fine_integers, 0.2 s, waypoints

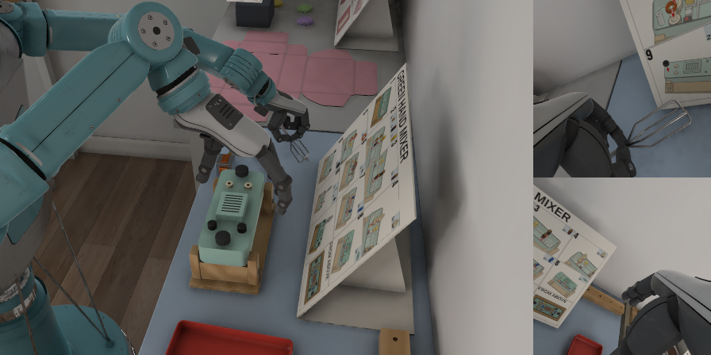R 578 -260 302, 0 0 -100, 90 -44 0, 96, tips 15 -12 123, 21 106 124, 4 106 125. L 671 198 32, 2 -8 -100, -89 -46 2, 0, tips 16 -38 105, 19 -52 108, 7 -45 63. Base. Camera 603 -784 768, 1 76 -65, 100 -2 -1
57773,-26042,30236,26625,16653,-7,9600,1502,-1200,12308,2122,10562,12426,403,10631,12533,67112,19753,3181,26303,-16026,999,0,1634,-3820,10540,1913,-5157,10773,663,-4468,6292,0,0,0

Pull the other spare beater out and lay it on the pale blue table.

57774,-26054,30233,26631,16656,-6,9600,1500,-1198,12308,2123,10560,12426,403,10630,12534,67178,19775,675,26334,-16028,1069,32,2112,-5419,9632,2291,-3655,9683,663,-4470,6283,-12,-3,4
